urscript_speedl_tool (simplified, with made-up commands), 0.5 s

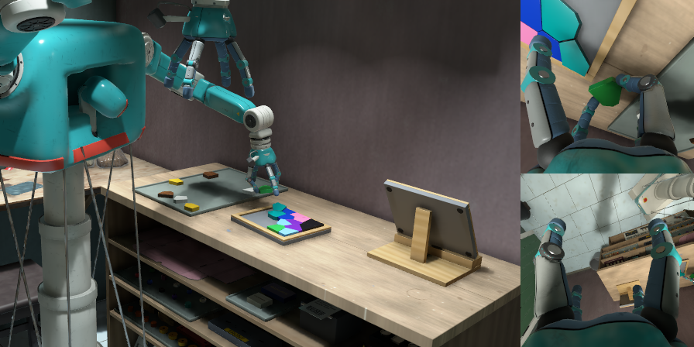R -77 172 1080, 0 100 0, 36 0 93, 126, tips 0 -73 123, 72 0 123, 0 72 123, -72 0 123. L 42 605 1907, 13 99 0, -91 12 -41, 37, tips 0 25 123, 86 0 116, 0 -25 123, -84 0 117. Base. Camera 676, 1 28 96, 100 -5 0

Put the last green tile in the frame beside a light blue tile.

right: speedl(in_tool([0.000, 0.000, 0.000, 0.00, 0.00, 0.00]), a=5)
right: rq_move(0)
right: set_thumb([0.000, 0.000, 0.000])
right: set_index([0.000, 0.000, 0.000])
right: set_middle([0.000, 0.000, 0.000])
right: set_ring([0.000, 0.000, 0.000])
left: speedl(in_tool([0.235, 0.074, 0.021, 0.11, 0.01, 0.87]), a=5)
left: rq_move(211)
left: set_thumb([0.000, -0.002, -0.002])
left: set_index([-0.002, 0.000, 0.003])
left: set_middle([0.000, 0.000, 0.000])
left: set_ring([0.002, 0.000, 0.002])
set_base([0.000, 0.000, 0.000])
